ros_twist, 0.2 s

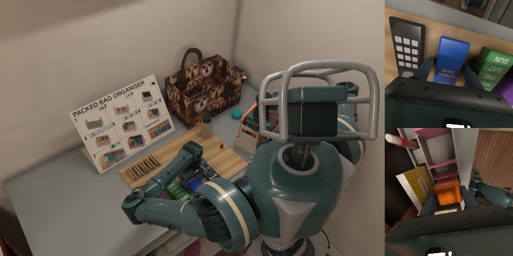R 383 -265 106, 0 0 -100, -95 -31 0, 55. L 388 71 21, 0 -1 -100, -9 100 -1, 70. Base. Camera -213 490 1102, 58 -40 -72, -56 -83 1

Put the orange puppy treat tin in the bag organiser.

right_twist: {linear: {x: -0.002, y: 0.001, z: -0.002}, angular: {x: -0.02, y: -0.02, z: 0.00}}
right_gripper: {position: 0.065}
left_twist: {linear: {x: -0.001, y: -0.001, z: 0.002}, angular: {x: 0.00, y: 0.00, z: 0.00}}
left_gripper: {position: 0.030}
cmd_vel: {linear: {x: 0.000, y: 0.000}, angular: {z: 0.00}}
